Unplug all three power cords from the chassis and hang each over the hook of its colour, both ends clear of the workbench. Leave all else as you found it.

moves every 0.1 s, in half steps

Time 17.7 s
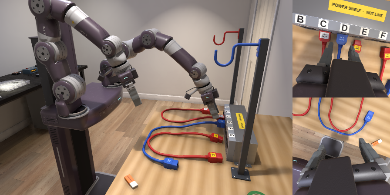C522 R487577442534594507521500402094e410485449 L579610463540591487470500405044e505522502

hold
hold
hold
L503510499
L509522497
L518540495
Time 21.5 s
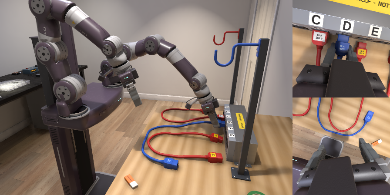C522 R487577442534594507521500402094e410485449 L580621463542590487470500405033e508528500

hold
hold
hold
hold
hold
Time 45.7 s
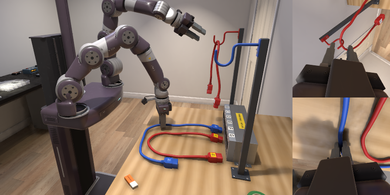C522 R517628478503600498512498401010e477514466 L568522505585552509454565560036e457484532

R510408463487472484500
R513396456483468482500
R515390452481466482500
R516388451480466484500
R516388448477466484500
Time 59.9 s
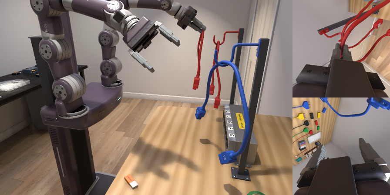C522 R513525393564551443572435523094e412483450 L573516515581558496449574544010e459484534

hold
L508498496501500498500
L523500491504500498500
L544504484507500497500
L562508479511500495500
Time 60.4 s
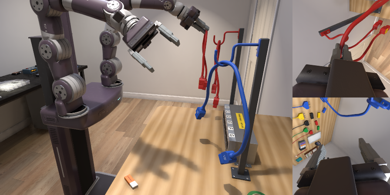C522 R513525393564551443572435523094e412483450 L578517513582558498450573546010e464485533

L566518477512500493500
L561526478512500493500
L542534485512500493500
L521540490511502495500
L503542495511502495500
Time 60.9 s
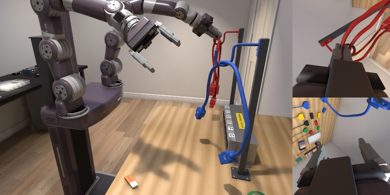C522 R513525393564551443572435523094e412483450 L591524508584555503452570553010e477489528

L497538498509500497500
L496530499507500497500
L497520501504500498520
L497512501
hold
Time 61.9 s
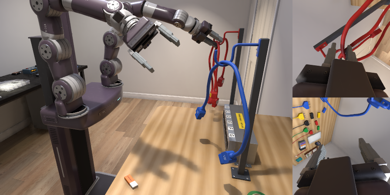C522 R513525393564551443572435523094e412483450 L590532508585552506455568558030e476490527

L445468499
L421452495499500502540
L411446493499500502540
L415448494502500501540
L436460495502498501525
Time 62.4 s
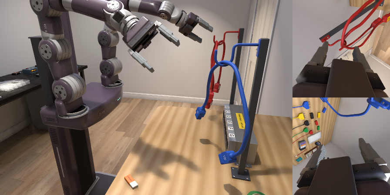C522 R513525393564551443572435523094e412483450 L572521507585552506455568558072e460485532

L458474498
L479488498499500502500
L493496500
hold
hold
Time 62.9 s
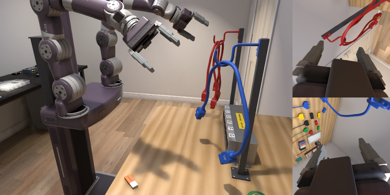C522 R513525393564551443572435523094e412483450 L567518506585552506454568557094e455484533

hold
hold
hold
hold
hold
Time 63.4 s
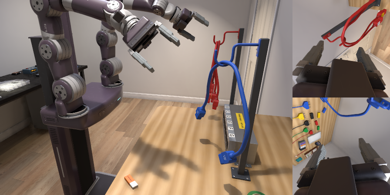C522 R513525393564551443572435523094e412483450 L567518506585552506454568557094e455484533

hold
hold
hold
hold
hold
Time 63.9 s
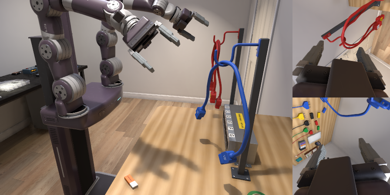C522 R513525393564551443572435523094e412483450 L567518506585552506454568557094e455484533

hold
hold
hold
hold
hold
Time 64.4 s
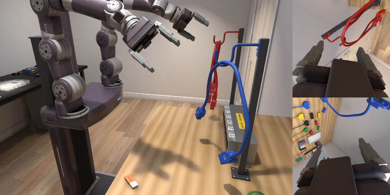C522 R513525393564551443572435523094e412483450 L567518506585552506454568557094e455484533

hold
hold
hold
hold
hold
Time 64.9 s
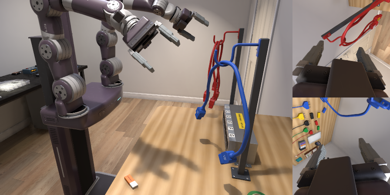C522 R513525393564551443572435523094e412483450 L567518506585552506454568557094e455484533

hold
hold
hold
hold
hold
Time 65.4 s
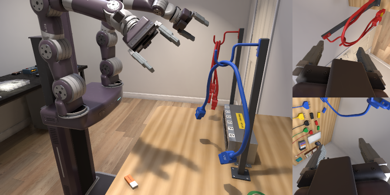C522 R513525393564551443572435523094e412483450 L567518506585552506454568557094e455484533

hold
hold
hold
hold
hold
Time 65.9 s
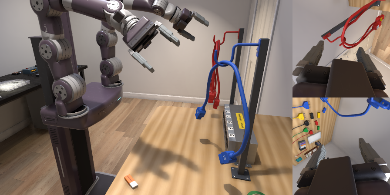C522 R513525393564551443572435523094e412483450 L567518506585552506454568557094e455484533

hold
hold
hold
hold
hold
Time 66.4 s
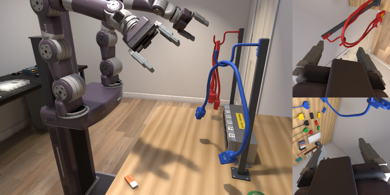C522 R513525393564551443572435523094e412483450 L567518506585552506454568557094e455484533

hold
hold
hold
hold
hold
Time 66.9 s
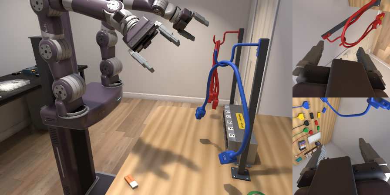C522 R513525393564551443572435523094e412483450 L567518506585552506454568557094e455484533

hold
hold
hold
hold
hold
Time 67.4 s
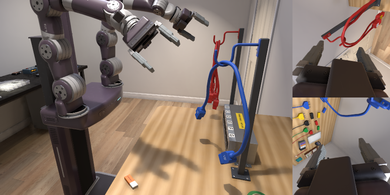C522 R513525393564551443572435523094e412483450 L567518506585552506454568557094e455484533

hold
hold
hold
hold
hold
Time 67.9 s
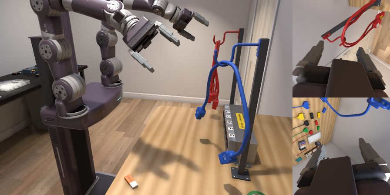C522 R513525393564551443572435523094e412483450 L567518506585552506454568557094e455484533

hold
hold
hold
hold
hold
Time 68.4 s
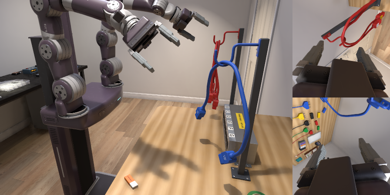C522 R513525393564551443572435523094e412483450 L567518506585552506454568557094e455484533

done
